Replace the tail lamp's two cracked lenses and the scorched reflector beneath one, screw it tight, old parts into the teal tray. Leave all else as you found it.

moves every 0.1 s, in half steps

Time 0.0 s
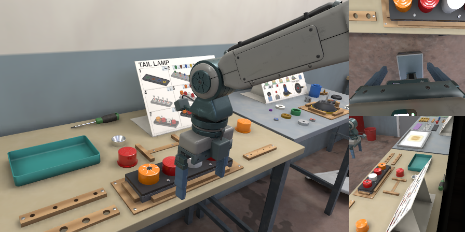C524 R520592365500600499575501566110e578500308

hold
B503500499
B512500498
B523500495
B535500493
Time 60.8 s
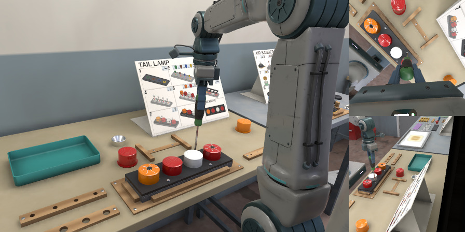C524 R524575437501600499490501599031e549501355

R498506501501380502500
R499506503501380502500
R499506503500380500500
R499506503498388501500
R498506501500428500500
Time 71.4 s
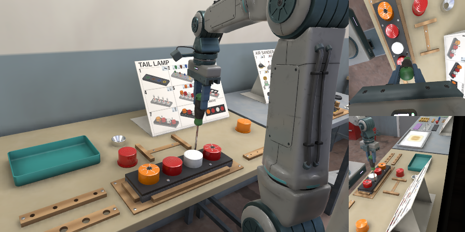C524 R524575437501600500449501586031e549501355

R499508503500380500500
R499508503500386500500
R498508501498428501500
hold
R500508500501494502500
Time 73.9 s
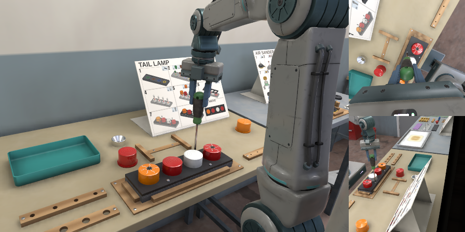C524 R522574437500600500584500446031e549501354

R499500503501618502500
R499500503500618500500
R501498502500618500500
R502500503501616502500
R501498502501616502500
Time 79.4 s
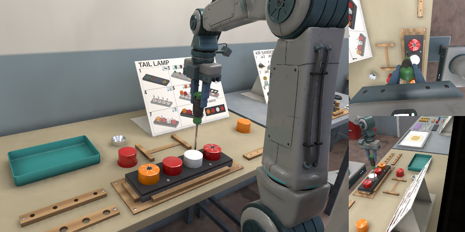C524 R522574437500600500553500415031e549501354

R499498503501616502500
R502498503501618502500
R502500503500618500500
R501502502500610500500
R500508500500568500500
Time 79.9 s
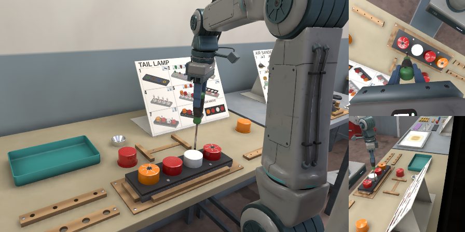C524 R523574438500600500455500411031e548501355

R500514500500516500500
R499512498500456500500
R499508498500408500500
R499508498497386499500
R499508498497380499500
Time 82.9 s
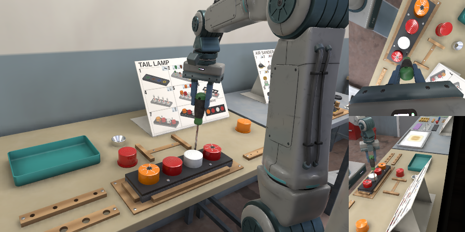C524 R524574438500600500408500538031e549501355

R499490498500548500500
R501494497501592502500
R501498497501612502500
R501500497500618500500
R501500497500618500500
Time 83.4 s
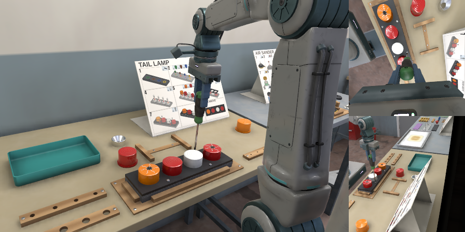C524 R524573437500600500472500596031e550500354

R499500498500618500500
R498500497501618502500
R496500498501618502500
R499500498500618500500
R499500498500616500500
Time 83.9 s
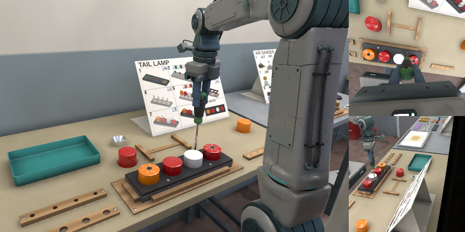C524 R523573436500600500573500568031e550500353

R497500499501616502500
R496500500501618502500
R497500502501618502500
R498500501500618500500
R498500501501618502500
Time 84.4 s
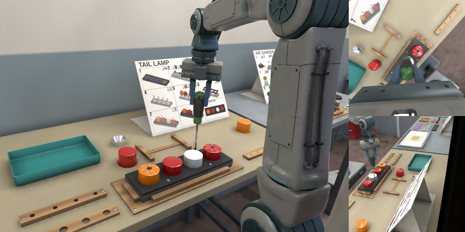C524 R523573436500600500597500477031e549500354

R499500503501618502500
R499500503501618502500
R499500503501618502500
R499500503501618502500
R502498503500618500500
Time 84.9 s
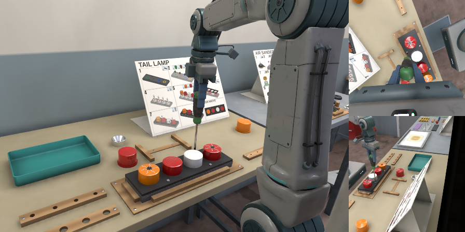C524 R522574437500600500512500401031e549501354

R502498503500618500500
R501502502501608502500
R500510500501568502500
R500514500500518500500
R499512498500456500500
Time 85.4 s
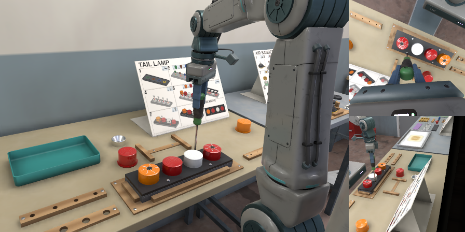C524 R523575438500600500456501410031e548501355

R499510498497406499500
R499510498497384499500
R498510497499380498500
R500510496499380498500
R503510498497380499500
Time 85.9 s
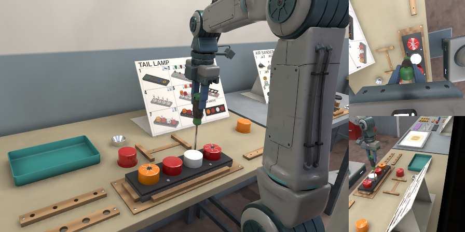C524 R522575437500600501556501417031e549501354

R504510500497380499500
R503508498499380498500
R502508499501380497500
R503508501499380498500
R502508503499380498500
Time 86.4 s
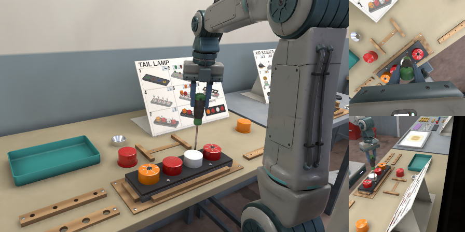C524 R523575437499600500599501513031e549500354

R501508502501380497500
R501508502502380499500
R501508502500380500500
R500508504500380500500
R499508503500380500500
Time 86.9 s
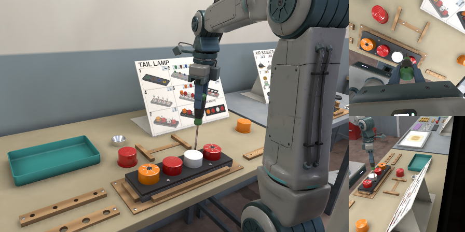C524 R523575437500600499533501594031e549501354

R499508503500380500500
R499508503500380500500
R498508501500378500500
R498508501500378500500
R499508503498380501500
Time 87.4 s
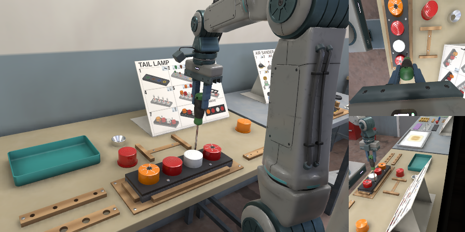C524 R524575437501600500431500572031e549501355

R499508503498388501500
R500508500498428501500
hold
R500508500
hold
hold
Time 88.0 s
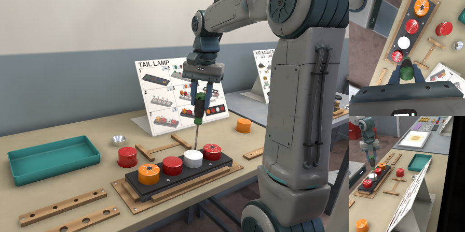C524 R524575437500600500407500538031e549501355

R500498500
R500490500500506500500
R501490497501548502500
R501494497501592502500
R501498497500612500500
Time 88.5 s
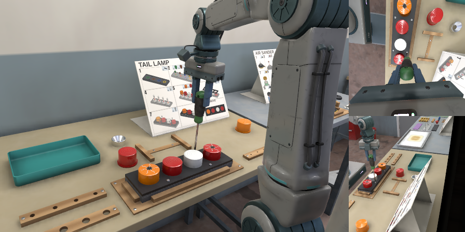C524 R524573437500600500434500575031e550501354

R501500497500616500500
R501500497501618502500
R499500498501618502500
R499500498500618500500
R498500497500618500500
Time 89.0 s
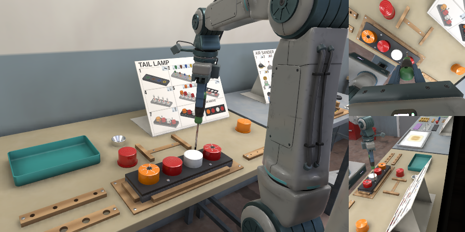C524 R524573437500600500537500593031e550500354

R496500498501618502500
R497500499501618502500
R498500501501618502500
R498500501501618502500
R497500499501618502500
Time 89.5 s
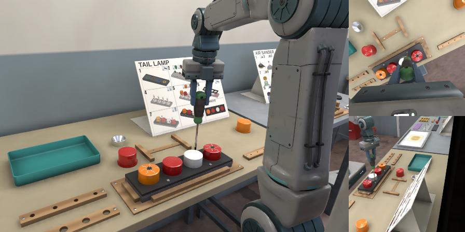C524 R523573436500600501600500509031e550500353

R497500502498616501500
R498500501498616501500
R499500503501618502500
R499500503503618501500
R499500503501618502500
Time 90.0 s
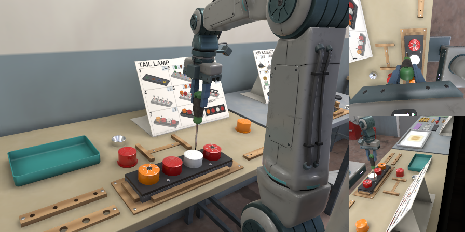C524 R522573437500600500553500415031e549501354

R499500503500618500500
R501498502500618500500
R502500503501618502500
R502502503501610502500
R501508502500568500500
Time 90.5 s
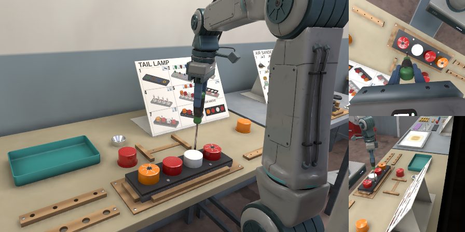C524 R523574438500600500454500411031e549501355

R500514500502516499500
R499512498500454500500
R498510497499408498500
R498510497499386498500
R499510498497380499500
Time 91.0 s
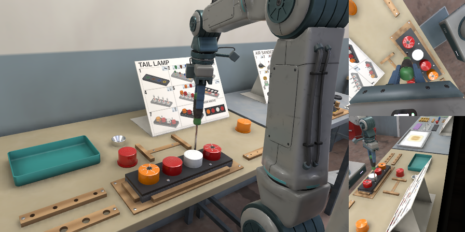C524 R522575437500600501516501401031e549501354

R501510497497380499500
R501510497499380498500
R503510498499380498500
R504510500499380498500
R503510501499380498500
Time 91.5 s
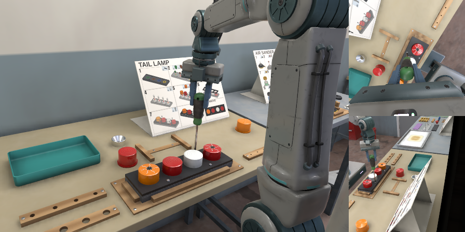C524 R523575437499600500595501469031e549500354

R503510501499380498500
R503508501499380498500
R501508502501380497500
R501508502501380497500
R501508502500380500500
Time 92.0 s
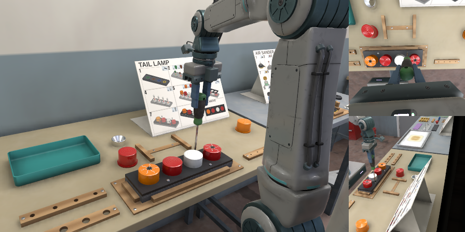C524 R523575437500600500570500571031e549501354

R502508503500380500500
R501508502500380500500
R499508503500380500500
R499508503500380500500
R498508501500378500500
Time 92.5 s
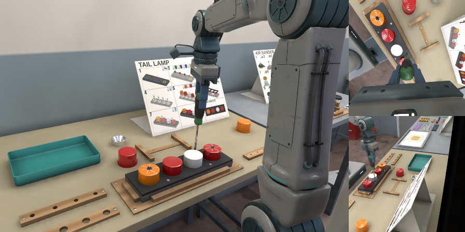C524 R524574437500600500469500595031e549501355

R498508501500378500500
R499508503500380500500
R499508503498388501500
R499508503498428501500
hold
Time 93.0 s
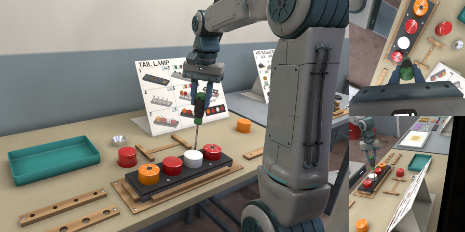C524 R524575438500600500407500538031e549501355

hold
hold
R501492497500510500500
R501478497500530500500
R503470493501562502500
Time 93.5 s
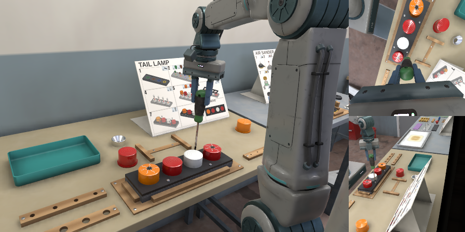C524 R524572437500600500415500552031e550501354

R503474491501592502500
R503480491500606500500
R503482491500610500500
R507486488500610500500
R509490487501610502500
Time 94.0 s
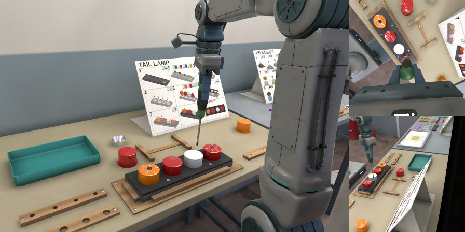C524 R525567434500600500497500600031e551500351

R510494486501610502500
R509494485500608500500
R511496484498608501500
R511498484500610500500
R512500485500610500500
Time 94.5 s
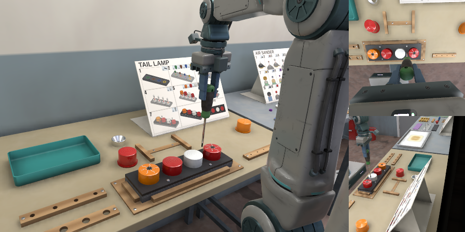C524 R527566431500600500578500562031e553500346

R511500484501610502500
R512500485501610502500
R512500485500610500500
R512502485500610500500
R510504486501608502500
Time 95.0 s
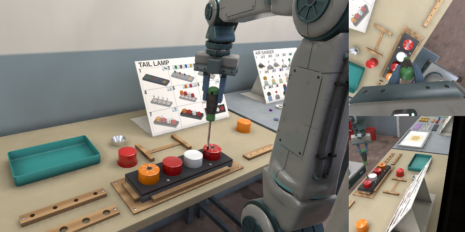C524 R531566426500600500590500456031e554499342

R510504486501608502500
R509506487500610500500
R506510491500610500500
R506514494501610502500
R506516494501610502500
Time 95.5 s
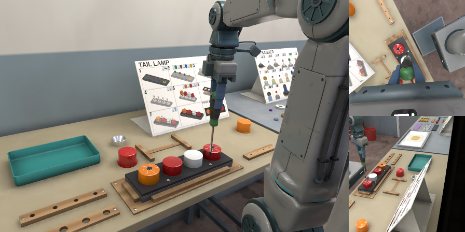C524 R533569423500600500509500400031e555499339

R504516495500610500500
R502518496500608500500
R502518496502602499500
R502510496500564500500
R502504499500522500500
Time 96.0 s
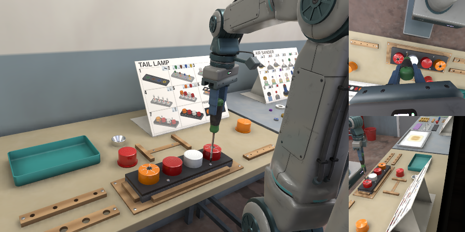C524 R534573422500600499435500424031e554499338

R499500503500504500500
hold
hold
R502504499
R503508498501500502500
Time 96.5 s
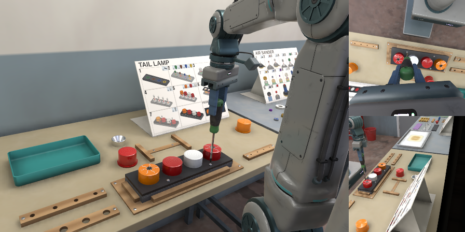C524 R534573423500600500435500424031e554499339

R502514499
R501516497500494500500
R499512498500460500500
R499508498500422500500
R497508499499404498500
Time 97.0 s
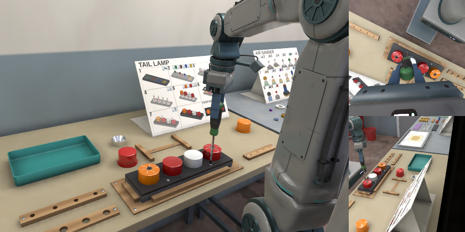C524 R534575422500600501467500405031e554499338

R497508499499402498500
R499508498500402500500
R499508498498400501500
R499508498497400499500
R499508498499402498500
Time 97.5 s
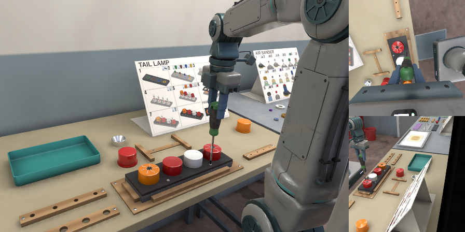C524 R533575422500600500547500412031e555499338

R501508497498402501500
R501506497498408501500
R499506498497442499500
R500506500500478500500
hold
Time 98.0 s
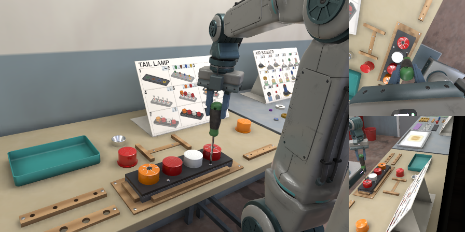C524 R533576421500600500590500456031e556499338

hold
R500498500
R500490500500508500500
R498488501500548500500
R499494503500590500500
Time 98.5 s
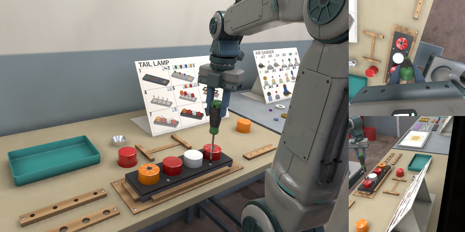C524 R533574421500600500577500436031e556500337

R499500503500610500500
R501500502501612502500
R501500502501612502500
R502500503501614502500
R502500503501614502500
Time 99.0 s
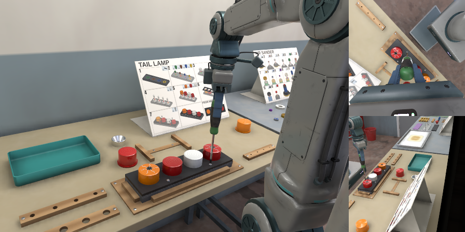C524 R533574422500600500482500402031e555499338

R503502501501606502500
R503508501500566500500
R500514500500516500500
R498512501500456500500
R497508499499408498500
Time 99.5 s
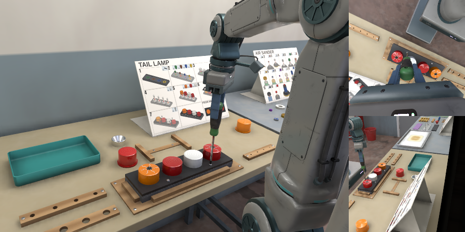C524 R534576422500600501466501406031e554499338

R497508499499386498500
R498508497499380498500
R501508497500380500500
R501508497497380499500
R502508499497380499500
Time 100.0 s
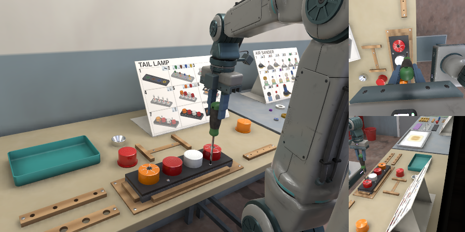C524 R533575421500600500568500426031e555499338

R503508498499380498500
R503508498499380498500
R503508501499380498500
R503508501499380498500
R503508501499380498500
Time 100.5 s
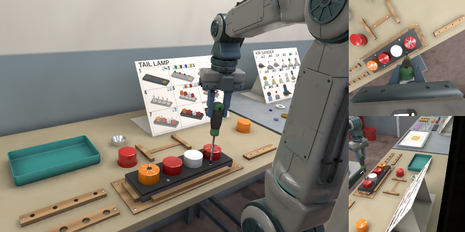C524 R534575421499600500596501527031e557499338

R501508502501380497500
R501508502499380498500
R501508502499380498500
R501508502500380500500
R501508502500380500500
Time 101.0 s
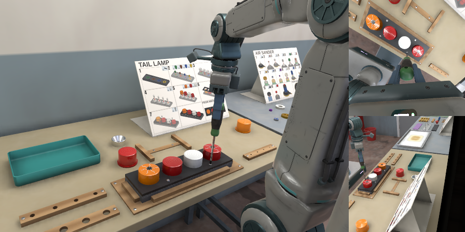C524 R535575421500600500519500598031e558500338

R501508502500380500500
R501508502500380500500
R501508502499380498500
R499508503499380498500
R499508503499388498500
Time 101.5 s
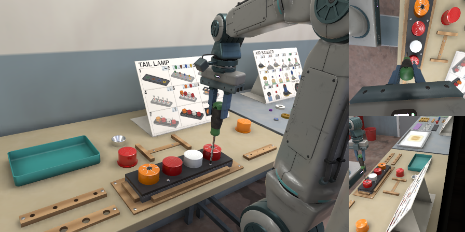C524 R535575422500600500422500562031e559500339

R501508502500428500500
R501508502500472500500
hold
hold
R500498500
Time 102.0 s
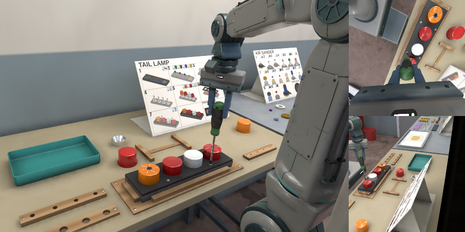C524 R535575422500600501410500544031e559500339

R500488500500506500500
R502488499500548500500
R501494497500592500500
R501500497500614500500
R500500496500618500500
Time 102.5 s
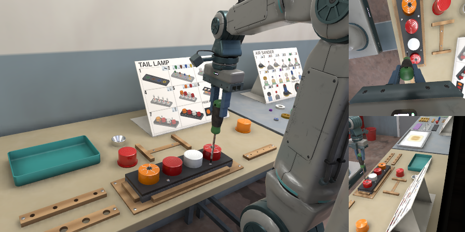C524 R535574421501600500458500591031e559500338

R500500496500618500500
R498500497501616502500
R497500499501616502500
R497500499500618500500
R497500499500618500500
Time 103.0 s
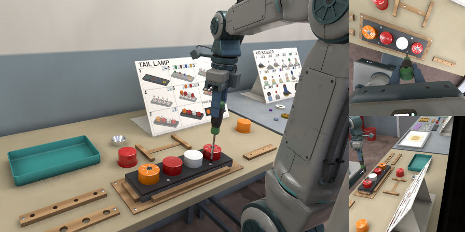C524 R534574421501600500553500585031e558500338

R497500499501618502500
R497500499501618502500
R498500501501618502500
R497500502501616502500
R497498502501618502500
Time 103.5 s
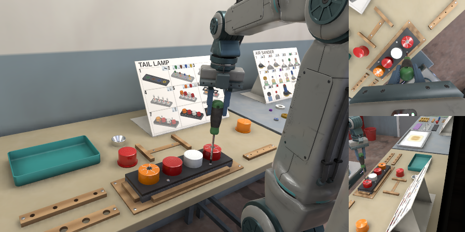C524 R533574421500600500598500481031e556500337

R497498502500618500500
R499500503500618500500
R502502503501618502500
R501500502501618502500
R501500502501618502500
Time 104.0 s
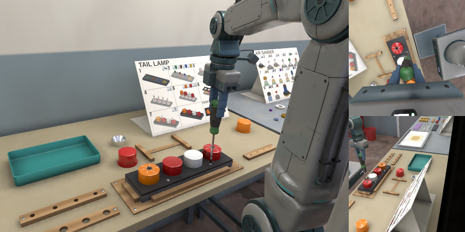C524 R533574422500600500526500404031e555499338

R500500504501616502500
R502500503500616500500
R503500501500610500500
R500508500500570500500
R500514500500518500500
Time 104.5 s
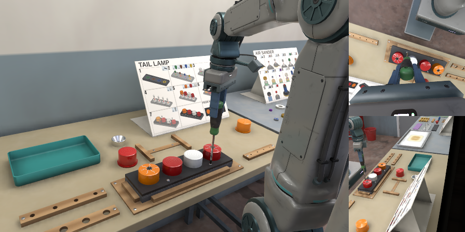C524 R534575422500600500445500417031e554499338

R498512501500454500500
R499508498500406500500
R498508497500386500500
R498508497499382498500
R499508498499380498500
